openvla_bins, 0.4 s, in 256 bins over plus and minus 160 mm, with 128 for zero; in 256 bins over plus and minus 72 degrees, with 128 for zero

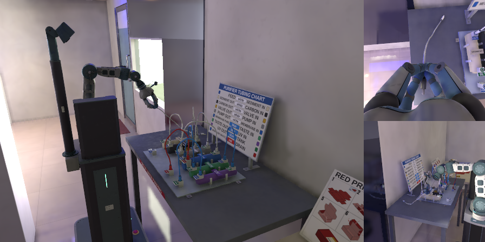R -196 -109 1915, 48 76 43, -34 62 -71, 0, tips 0 -7 159, 10 0 160, 0 12 156, -12 0 157. Base. Camera 728, -2 -95 -32

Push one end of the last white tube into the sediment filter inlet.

127 128 126 128 128 129 0 128 123 132 136 128 135 128 135 134 120 128 134 128 128 128
